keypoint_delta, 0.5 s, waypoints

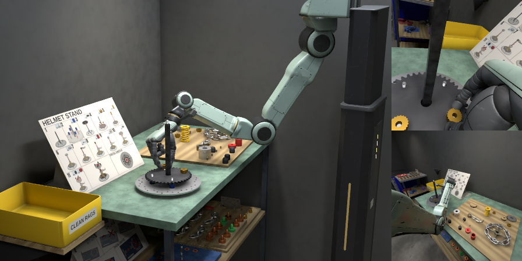R -119 698 2008, 14 94 -31, -88 -3 -48, 8, tips 19 37 148, 22 75 149, 8 53 76, -13 50 68. Camera 763, 0 27 96, 100 0 0

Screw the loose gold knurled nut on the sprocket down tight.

R531499503437500478447501514t505522493i502480493m500500500r500502499
